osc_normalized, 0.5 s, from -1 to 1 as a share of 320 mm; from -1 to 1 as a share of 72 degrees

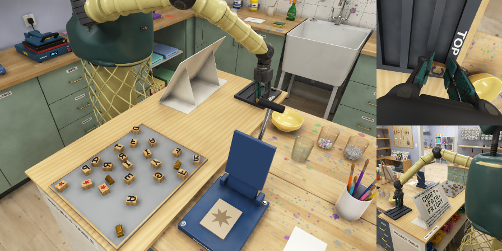R 842 157 48, 13 -2 -99, 99 -9 13, 33. Base. Camera 1212 -1014 770, -46 64 -62, 81 58 0

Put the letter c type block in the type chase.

[0.002, -0.005, -0.017, 0.008, 0.088, 0.001, 0.58, 0.000, 0.000, 0.000]
